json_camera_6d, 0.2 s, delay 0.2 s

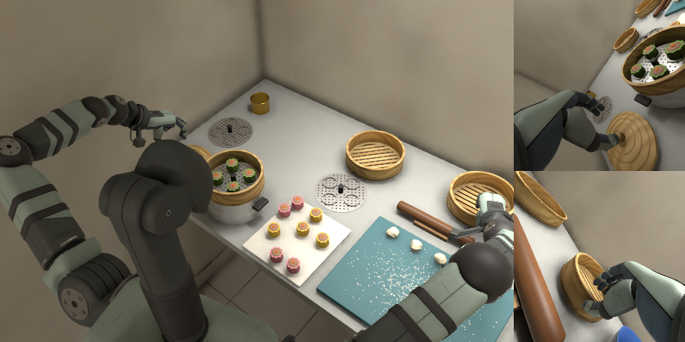R 534 104 1191, 18 36 92, 23 -92 31, 29, tips 13 19 105, 18 60 105, 4 61 105, -10 61 102. L -218 -79 1303, 18 62 76, -77 57 -29, 44, tips 12 -11 104, 20 -68 105, 5 -68 105, -8 -34 55. Base. Camera 1022, -7 -69 -72
{"right": {"position": [0.534, 0.104, 1.191], "rotation": [-0.956, -0.153, 0.250, 0.229, -0.922, 0.313], "gripper": 0.029, "thumb": [0.013, 0.019, 0.105], "index": [0.018, 0.060, 0.105], "middle": [0.004, 0.061, 0.105], "ring": [-0.010, 0.061, 0.102]}, "left": {"position": [-0.218, -0.079, 1.303], "rotation": [0.613, 0.533, -0.583, -0.769, 0.571, -0.288], "gripper": 0.044, "thumb": [0.012, -0.011, 0.104], "index": [0.020, -0.068, 0.105], "middle": [0.005, -0.068, 0.105], "ring": [-0.008, -0.034, 0.055]}, "base": [0.000, 0.000, 0.000]}

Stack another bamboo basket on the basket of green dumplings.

{"right": {"position": [0.536, 0.126, 1.213], "rotation": [-0.956, -0.153, 0.249, 0.229, -0.921, 0.314], "gripper": 0.016, "thumb": [0.013, 0.025, 0.105], "index": [0.018, 0.053, 0.105], "middle": [0.004, 0.053, 0.105], "ring": [-0.010, 0.053, 0.102]}, "left": {"position": [-0.218, -0.079, 1.303], "rotation": [0.613, 0.533, -0.583, -0.769, 0.571, -0.287], "gripper": 0.044, "thumb": [0.012, -0.011, 0.104], "index": [0.019, -0.068, 0.105], "middle": [0.005, -0.068, 0.105], "ring": [-0.008, -0.034, 0.055]}, "base": [0.000, 0.000, 0.000]}
